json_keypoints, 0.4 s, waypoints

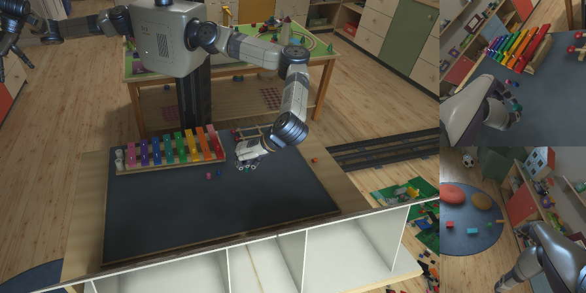R 535 -321 251, 0 0 -100, 100 0 0, 96, tips 15 -12 123, 21 106 124, 4 106 125, -13 107 122, -28 104 102. L 414 546 74, 0 -3 -100, -21 98 -3, 3, tips 15 -33 124, 17 -58 125, 6 -44 68, -10 -40 61, -21 -40 54. Base. Camera 1007 771 720, -66 -36 -66, -48 88 0
{"right": {"points": [535.5, -321.4, 371.4, 477.5, -321.5, 251.4, 593.5, -321.4, 251.4], "thumb": [15.0, -12.0, 123.1], "index": [21.1, 105.6, 124.2], "middle": [4.0, 106.3, 125.3], "ring": [-12.5, 106.7, 121.6], "little": [-28.1, 104.3, 102.2]}, "left": {"points": [413.7, 549.4, 193.9, 411.8, 557.4, 73.6, 416.7, 534.9, 74.2], "thumb": [14.9, -32.7, 123.9], "index": [16.5, -57.6, 124.9], "middle": [6.3, -44.0, 68.4], "ring": [-9.5, -40.3, 60.5], "little": [-20.6, -40.0, 54.5]}, "base": [0.0, 0.0, 0.000]}

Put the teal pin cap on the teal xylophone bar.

{"right": {"points": [535.6, -321.3, 371.5, 477.6, -321.4, 251.5, 593.6, -321.4, 251.5]}, "left": {"points": [438.0, 448.1, 219.1, 436.5, 454.1, 98.9, 440.7, 434.5, 99.5], "thumb": [17.1, -48.3, 119.1], "index": [18.1, -43.7, 119.5], "middle": [6.3, -44.0, 64.3], "ring": [-9.6, -40.8, 57.9], "little": [-20.9, -40.5, 51.8]}, "base": [-0.1, 0.0, 0.000]}
